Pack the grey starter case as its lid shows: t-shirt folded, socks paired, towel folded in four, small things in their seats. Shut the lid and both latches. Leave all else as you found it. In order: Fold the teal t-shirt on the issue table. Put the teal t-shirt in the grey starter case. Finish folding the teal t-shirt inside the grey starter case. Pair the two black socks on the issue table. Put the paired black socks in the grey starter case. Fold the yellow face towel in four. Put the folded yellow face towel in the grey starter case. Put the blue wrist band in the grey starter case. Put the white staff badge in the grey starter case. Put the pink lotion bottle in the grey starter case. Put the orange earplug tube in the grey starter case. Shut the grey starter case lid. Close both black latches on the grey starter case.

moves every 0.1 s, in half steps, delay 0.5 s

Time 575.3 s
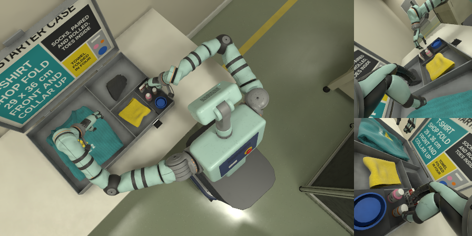C576 R470780362495600502401495516031t513518604i518561605m503561605e555742403 L407763312506599513456514411047t512490604i518431605m503430605e430765242

R510484502502506520500t500498500
R508488500502504514500
hold
hold
hold
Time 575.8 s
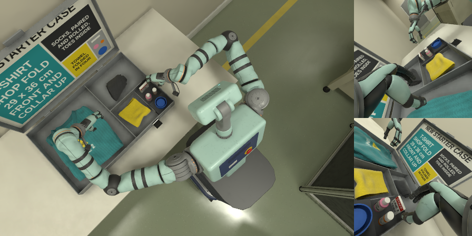C576 R472765363474596507406473520036t513515604i518564605m503564606e561738405 L407763312506599513456514411047t512490604i518431605m503430605e430765242

R504498500
B500501500
R506496502 B500503500
R508496502 B500504499
R508498502 B501504498
R510498504 B501505498
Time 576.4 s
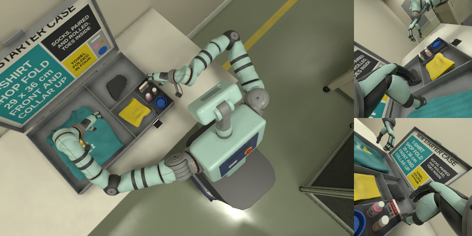C576 R473763364464593510410463523039t513513604i518565605m503565606e563740406 L407763312506599513456514411047t512490604i518431605m503430605e430765242

R512498506 B501507499
R514496506500498500500 B501508498
R512496504 B501508497
R516498506 B501509497
R518498508 B501511497
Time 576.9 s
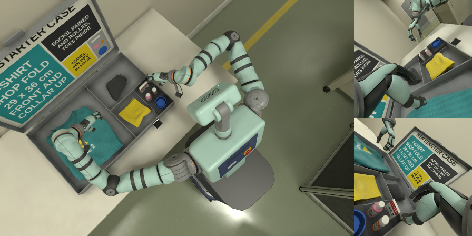C576 R473763364464593510410463523039t513513604i518565605m503565606e563740406 L406763312506599513456515412047t512490604i518431605m503430605e429765242

R518496508500498500500 B501512497
R518496508 B501512497
R520496510 B501513497
R520498510 B501514496
R520498510500498500500 B502514496
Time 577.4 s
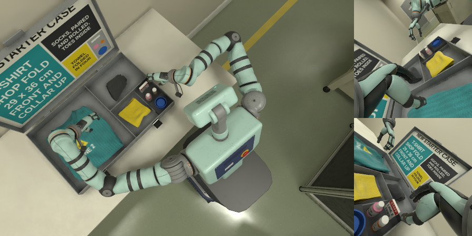C576 R473763364464593510410463523039t513513604i518565605m503565606e565740405 L403763311506599513455514412047t512490604i518431605m503430605e425765241

R522498510 B502514496
R524498512500498500500 B501515496
R524496512500498500500 B501516496
R524496510 B502516495
R524496512500498500500 B502516495
